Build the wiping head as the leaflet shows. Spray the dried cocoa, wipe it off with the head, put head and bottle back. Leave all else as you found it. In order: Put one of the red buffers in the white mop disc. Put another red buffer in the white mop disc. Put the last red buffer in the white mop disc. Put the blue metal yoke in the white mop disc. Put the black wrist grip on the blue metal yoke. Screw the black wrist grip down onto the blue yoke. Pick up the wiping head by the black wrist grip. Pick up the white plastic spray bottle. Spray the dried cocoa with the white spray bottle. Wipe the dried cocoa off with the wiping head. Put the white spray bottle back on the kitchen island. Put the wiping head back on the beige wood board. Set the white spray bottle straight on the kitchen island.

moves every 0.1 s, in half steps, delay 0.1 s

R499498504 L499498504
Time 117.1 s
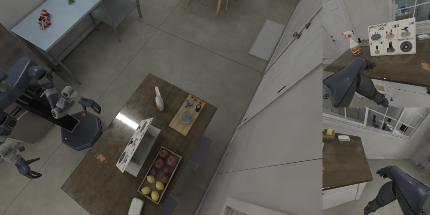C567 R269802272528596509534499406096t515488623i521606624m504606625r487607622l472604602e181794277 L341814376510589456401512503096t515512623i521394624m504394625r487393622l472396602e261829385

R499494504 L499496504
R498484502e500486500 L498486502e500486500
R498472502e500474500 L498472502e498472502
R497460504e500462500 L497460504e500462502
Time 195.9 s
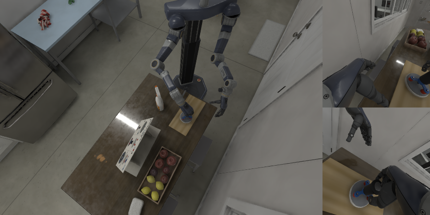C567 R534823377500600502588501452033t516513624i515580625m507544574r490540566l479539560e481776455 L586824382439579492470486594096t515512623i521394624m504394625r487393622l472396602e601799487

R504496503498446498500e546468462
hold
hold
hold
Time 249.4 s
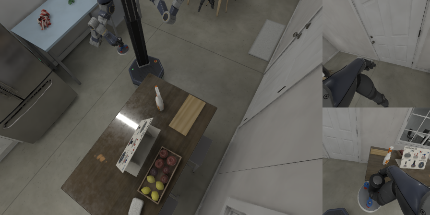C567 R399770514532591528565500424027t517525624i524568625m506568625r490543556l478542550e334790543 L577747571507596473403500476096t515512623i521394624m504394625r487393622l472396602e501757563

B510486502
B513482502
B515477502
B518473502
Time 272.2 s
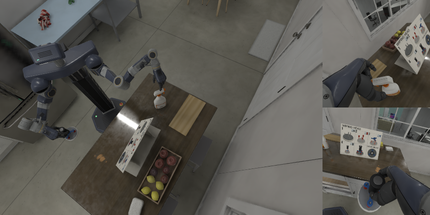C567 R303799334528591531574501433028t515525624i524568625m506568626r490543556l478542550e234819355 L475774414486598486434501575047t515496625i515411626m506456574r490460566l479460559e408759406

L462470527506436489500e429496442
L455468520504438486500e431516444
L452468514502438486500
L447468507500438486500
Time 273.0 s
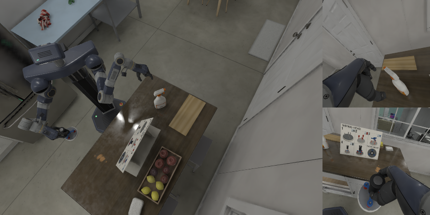C567 R302799334528591531574501433028t515525624i524568625m506568626r490543556l478542550e234819355 L454761418523597488403521487047t515496625i515411626m506456574r490460566l479460559e379775386

L423478473487442478500
L420486465483444474500
L421494459480446471500
L428506454476450466500e436584513
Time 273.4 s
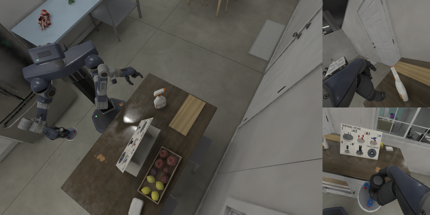C567 R302799334528591531574501433028t515525624i524568625m506568626r490543556l478542550e234819355 L437757411546589492424534445047t515496625i515411626m506456574r490460566l479460559e366793385

L436520453475456462500e432588523
L451536457471464458500e460602539
L473554464468472453500e488614557
L501574476469478449500e505624579
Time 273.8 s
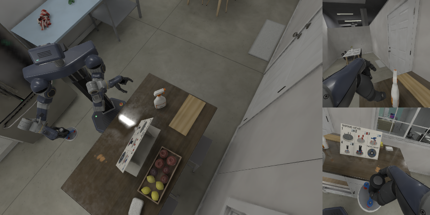C567 R302799334528591531574500433028t515525624i524568625m506568626r490543556l478542550e234819355 L426761400573568493457538418047t515496625i515411626m506456574r490460566l479460559e357815394

L528588490469484447500e514624601
L550594507471492450500
L564596517474496454500
L573592526475496458500
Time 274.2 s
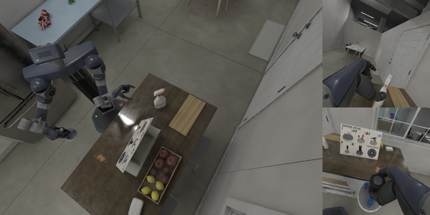C567 R302799334528591531574501433028t515525624i524568625m506568626r490543556l478542550e234819355 L434779399594532490480531407047t515496625i515411626m506456574r490460566l479460559e360840419

L575588530479498461500
L573578530483500465500
L569568530484500472500
L557556528487500478500
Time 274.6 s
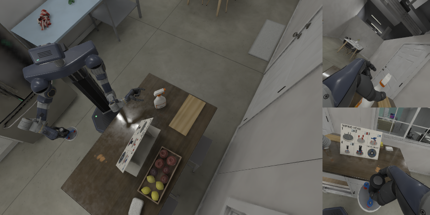C567 R302799334528591531574500433028t515525624i524568625m506568626r490543556l478542550e234819355 L450797405599502489489521403047t515496625i515411626m506456574r490460566l479460559e362848437

L547546525490500483500
L536534519492498487500
L524524513493498491500
L513512506497500495500
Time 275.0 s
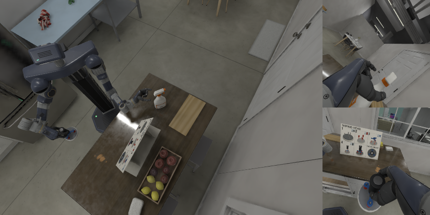C567 R302799334528591531574500433028t515525624i524568625m506568626r490543556l478542550e234819355 L460806409599489490492516402047t515496625i515411626m506456574r490460566l479460559e363849440

hold
hold
hold
hold
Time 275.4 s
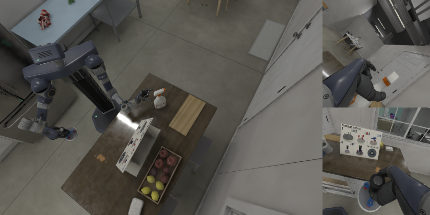C567 R302799334528591531574500433028t515525624i524568625m506568626r490543556l478542550e234819355 L461807409599487490492515401047t515496625i515411626m506456574r490460566l479460559e363849440

Rt505540482m500479491
L501498504
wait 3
Li500499500
Lt500504500i502495500m500499511r500501505l500501501
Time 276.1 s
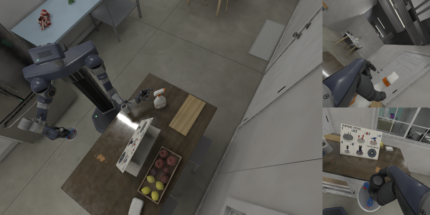C567 R302799334528591531574500433028t516525624i524567625m507568626r490543556l478542550e234819355 L461807409599487490492515401047t515496625i515411626m506456574r490460566l479460559e363849440

Lt500510500i504489500m499491532r500499525l501504513
Lt500514499i505487499m498462547r498474550l499491538
Lt500512498i504490499m498441537r497446550l495459547
Li503494498m499448517r497437528l491438529
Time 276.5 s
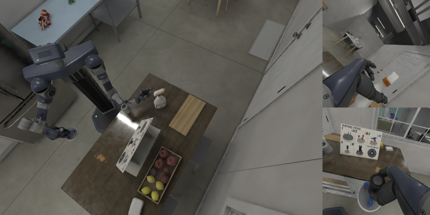C567 R302799334528591531574500433028t516525624i524567625m507568626r490543556l478542550e234819355 L461807409599487490492515401084t515509624i520397625m504423623r488438616l478452599e363849440

Lm500472502r500464507l494449506
Lm500490500r501482498l499474495
Li500497499m500497500r501492498l501490496
Ll500495498
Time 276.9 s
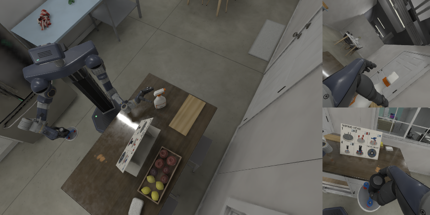C567 R302799334528591531574500433028t516525624i524567625m507568626r490543556l478542550e234819355 L461807409599487490492515401096t515512623i521398625m504394626r488396622l472399604e363849440

Ll500496498
hold
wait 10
Rt506540482
hold
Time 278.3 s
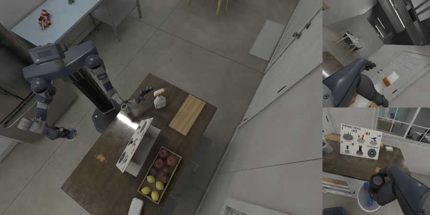C567 R302799334528591531574500433028t516525624i524567625m507568626r490543556l478542550e234819355 L461807409599487490492515401096t515512623i521396625m504394625r488393621l472396602e363849440

hold
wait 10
Rt503541482m498480491
hold
hold
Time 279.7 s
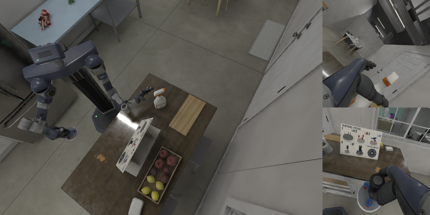C567 R302799334528591531574500433028t517525624i524568625m506568625r490543556l478542550e234819355 L461807409599487490492515401096t515512623i521396625m504394625r488393621l472396602e363849440

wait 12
Rt503540482
hold
hold
hold
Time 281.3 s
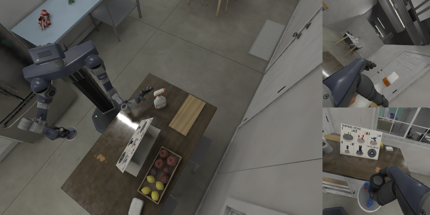C567 R302799334528591531574500433028t516525624i524568625m506568625r490543556l478542550e234819355 L461807409599487490492515401096t515512623i521396625m504394625r488393621l472396602e363849440

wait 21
Rt502540482
hold
hold
hold
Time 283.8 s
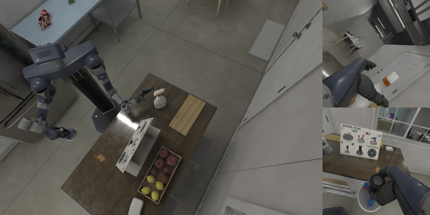C567 R302799334528591531574500433028t514525624i524567625m506568626r490543556l478542550e234819355 L461807409599487490492515401096t515512623i521396625m504394625r488393621l472396602e363849440

hold
hold
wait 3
Rt505540482m500479490
hold
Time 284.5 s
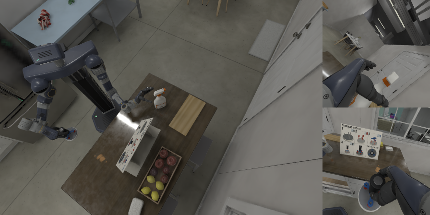C567 R302799334528591531574500433028t514525624i524567625m506568626r490543556l478542550e234819355 L461807409599487490492515401096t515512623i521396625m504394625r488393621l472396602e363849440

hold
hold
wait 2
Rt506540483
hold
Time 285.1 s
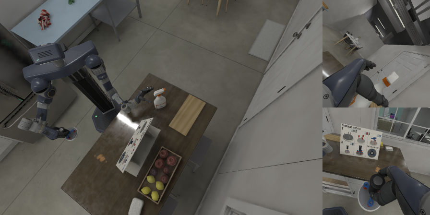C567 R302799334528591531574500433028t514525624i524567625m508568625r490543556l478542550e234819355 L461807409599487490492515401096t515512623i521396625m504394625r488393621l472396602e363849440

hold
hold
Rt506540482m498479491
hold
hold
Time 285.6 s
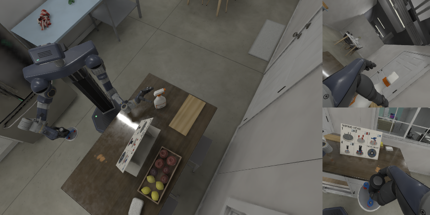C567 R302799334528591531574500433028t515525624i524567625m508568625r490543556l478542550e234819355 L461807409599487490492515401096t515512623i521396625m504394625r488393621l472396602e363849440

hold
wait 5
Rt507541482
hold
hold
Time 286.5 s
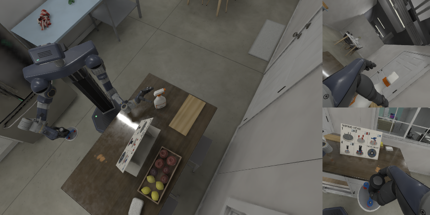C567 R302799334528591531574500433028t516525624i524567625m508568625r490543556l478542550e234819355 L461807409599487490492515401096t515512623i521396625m504394625r488393621l472396602e363849440

hold
hold
hold
hold
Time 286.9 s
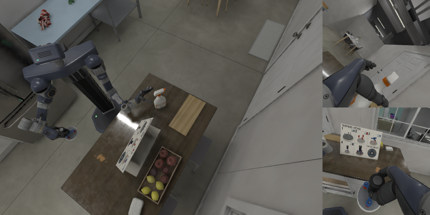C567 R302799334528591531574500433028t518525624i524567625m508567625r490543556l478542550e234819355 L461807409599487490492515401096t515512623i521396625m504394625r488393621l472396602e363849440

hold
hold
Rt503541482
hold
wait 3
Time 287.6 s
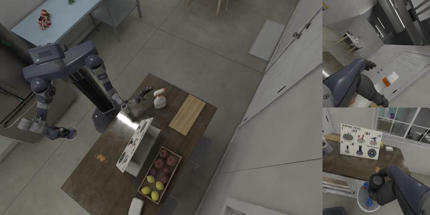C567 R302799334528591531574500433028t518525624i524567625m508567625r490543556l478542550e234819355 L461807409599487490492515401096t515512623i521396625m504394625r488393621l472396602e363849440

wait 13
Rt502541482
hold
hold
hold
hold
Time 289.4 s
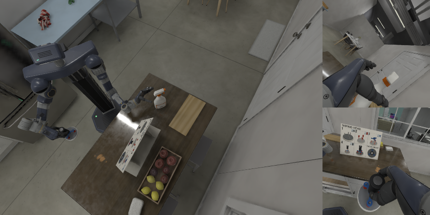C567 R302799334528591531574500433028t516525624i524567625m508568625r490543556l478542550e234819355 L461807409599487490492515401096t515512623i521396625m504394625r488393621l472396602e363849440

hold
hold
hold
hold
hold
hold
hold
hold
hold
hold
hold
hold
hold
hold
hold
hold
hold
hold
hold
hold
hold
hold
hold
hold
Rt505541482
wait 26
Rt503541482i497480493
hold
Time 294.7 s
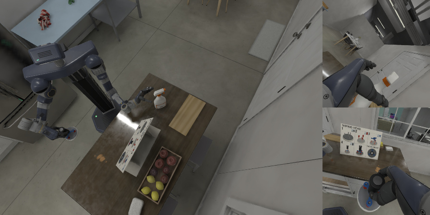C567 R302799334528591531574500433028t517525624i524567625m508568625r490543556l478542550e234819355 L461807409599487490492515401096t515512623i521396625m504394625r488393621l472396602e363849440

hold
hold
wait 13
L524498505t500491502i500504501m500504500r500505500l500503502
L548496507t500483502i500512501m500512500r500513500l500509505
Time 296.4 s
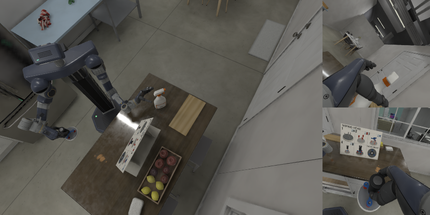C567 R302799334528591531574500433028t517525624i524567625m508568625r490543556l478542550e234819355 L462807409599487490492515401096t515512623i521396625m504394625r488393621l472396602e363849439

L560494506r500513500l500509505
L564494505t500489500i500507499m500511500r500512500l500509504
L564494503500498498500t500492499i500507499m500512500r500511500l500510503
L563494500t500497500i500508500m500511500r500505500l500505502
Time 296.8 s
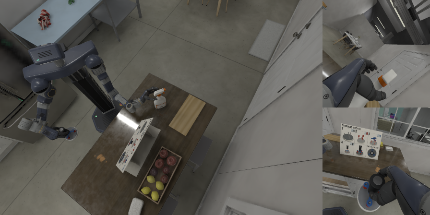C567 R302799334528591531574500433028t517525624i524567625m508568625r490543556l478542550e234819355 L476806410599487491493515401071t515494625i521409626m504408626r488409621l473408608e370846433

L561494496t500497500i500503500m500505500r500505500l500504500
L555496497t500501500i500499500
L545496498t500492500i500502500m500501500
L532496500t500499500i500502500
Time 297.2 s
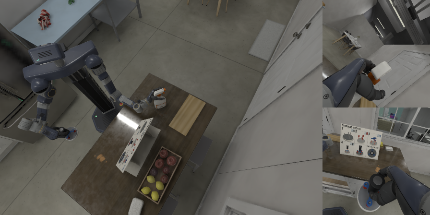C567 R302799334528591531574500433028t517525624i524567625m508568625r490543556l478542550e234819355 L489805409599486491494515401062t515491625i521413626m504415626r488416621l473415609e378841427

L514498502t500492500i500504500m500503500
L504500503t500502500i500501500m500501500
hold
hold
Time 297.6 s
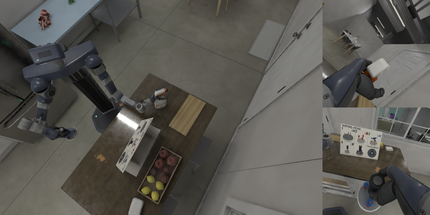C567 R302799334528591531574500433028t517525624i524567625m508568625r490543556l478542550e234819355 L492804409599487491493515401054t515487625i521417626m504417626r488416621l473414609e379841427

L502500502t501494500i500505500m500508500r500507500l499505500
Lt502483500m500509500r498509501l498513502
Lr498514498l499513501
Lr499513497l499513500
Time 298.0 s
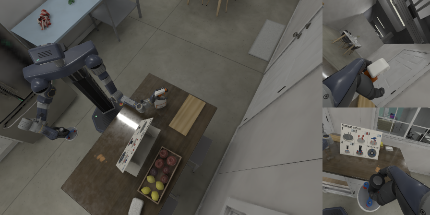C567 R302799334528591531574500433028t517525624i524567625m508568625r490543556l478542550e234819355 L492804409599487491493515401040t516478625i521421626m504425626r487423622l471423610e379841427

Lt501494500r500513497l501513499
Lt501494499r501512496l502512498
Lt500493498r501512495l503511498
Lt500496498r502512494l504511497
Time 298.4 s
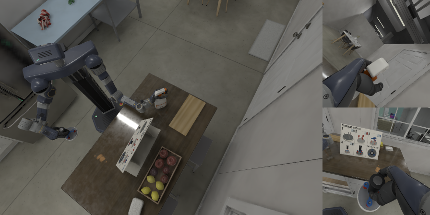C567 R302799334528591531574500433028t517525624i524567625m508568625r490543556l478542550e234819355 L492804409599487491493515401030t518469624i521422626m504426626r487440617l472439609e379841427

Lt499499499r502511494l504510496
Lt498504500r502511493l504510496
Lt497507501r501510493l504510495
Lt497510501r501510492l504509494
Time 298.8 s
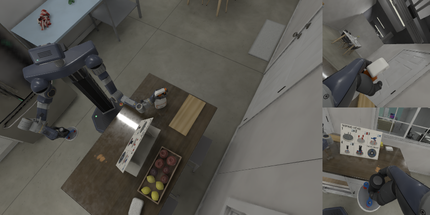C567 R302799334528591531574500433028t517525624i524567625m508568625r490543556l478542550e234819355 L492804409599487491493515401030t516469623i521422626m504426626r489455609l477452604e379841427

Lt499507502r501509492l501504497
Lt501500501r500508491l503509493
Lt502496501r501508491l504508493
Lt503494500r501507491l504508493
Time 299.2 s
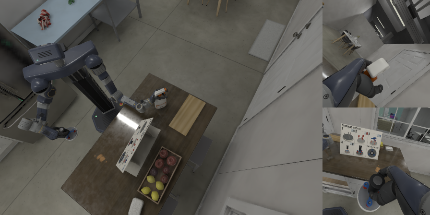C567 R302799334528591531574500433028t517525624i524567625m508568625r490543556l478542550e234819355 L492804409599487491493515401036t515475625i521422626m504426626r490466598l480462598e379841427

Lt502493499r502506490l504507492
Lt502493498r501506490l504506492
Lt500494498r501505490
Lt499499499r500503492l503502495
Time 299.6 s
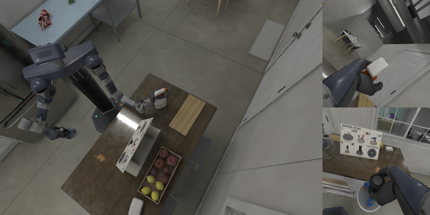C567 R302799334528591531574500433028t517525624i524567625m508568625r490543556l478542550e234819355 L492804409599487491493515401028t518467624i521422626m504426626r492474586l482471588e379841427

Lt498504500r500501494l503501496
Lt498509501r500500495l503500496
Lt497512502r500500495l503500496
Lt497511502r500499495l503500496
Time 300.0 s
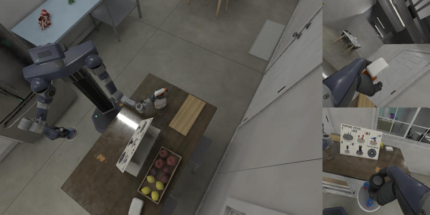C567 R302799334528591531574500433028t517525624i524567625m508568625r490543556l478542550e234819355 L492804409599487491493515401033t516472624i521422626m504426626r492476579l482473583e379841427

Lt498506502l503500495
Lt500497501r499497498l501497500
Lt502487499r499499495l502500495
Lt503484497r499500495l502502494
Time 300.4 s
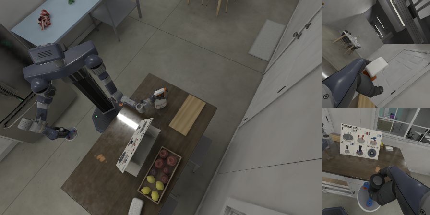C567 R302799334528591531574500433028t517525624i524567625m508568625r490543556l478542550e234819355 L492804409599487491493515401039t514478626i521422626m504426626r492474578l482471581e379841427

Lt502487497
Lt501494498
Lt500499499
Lt500505499l503501495
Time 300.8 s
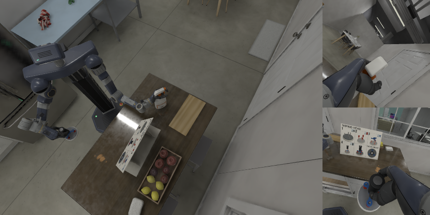C567 R302799334528591531574500433028t517525624i524567625m508568625r490543556l478542550e234819355 L492804409599487491493516401026t516465623i521422626m504426626r492474577l482472579e379841427

hold
hold
Lt499506503
Lt498506504
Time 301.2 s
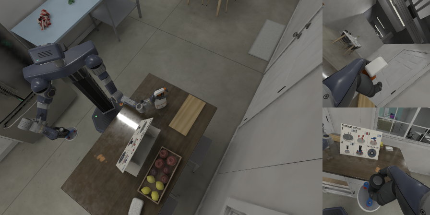C567 R302799334528591531574500433028t517525624i524567625m508568625r490543556l478542550e234819355 L492804409599487491493515401031t516470622i521422626m504426626r492474576l482472579e379841427

Ll503501496
Lt499500502
R500498502 L500496502t500495500
R503500496500506500500 L500480502t502490498
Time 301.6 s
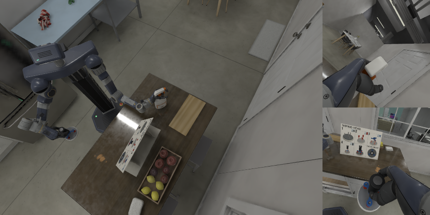C567 R302799334528591531574500433028t517525624i524567625m508568625r490543556l478542550e234819355 L492804409599487491493516401037t514476627i521422626m504426626r492474576l482472579e379841427

R508504489500512500500e490496503 L498458502498502500500
R508506483500518500500e477490505 L486434498498506500500t501501498
R507508481500522500500e475486505 L471418492498514500500t500509498
R507508477498524500500e477486503 L446432482500526502500t500509498r499499498
